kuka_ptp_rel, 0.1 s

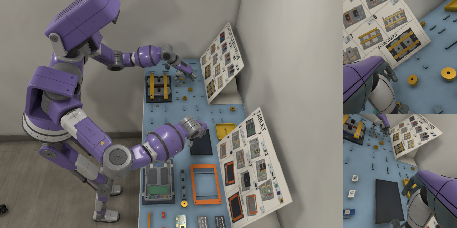R joints 87 47 -74 87 90 -54 -27, 551 -147 123, 0 0 -100, 51 86 0, 36, tips 15 11 112, 15 82 114, 6 43 74, -10 40 66. L joints 37 32 -4 92 31 -69 4, 540 333 39, 0 0 -100, -100 2 0, 33, tips 16 -13 113, 16 -77 109, 6 -44 74, -10 -40 66. Torso joints 476. Base. Camera 429 -907 1112, 2 68 -74, 100 -2 0

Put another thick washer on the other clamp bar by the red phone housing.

L: PTP_REL {A1 0.08, A2 1.62, A3 -0.39, A4 -0.61, A5 5.05, A6 0.33, A7 -5.90}
L: GRIP(20.2)
L: SET_thumb({thumb_x 0.3, thumb_y -4.6, thumb_z 0.1})
L: SET_index({index_x -0.5, index_y 0.9, index_z 0.0})
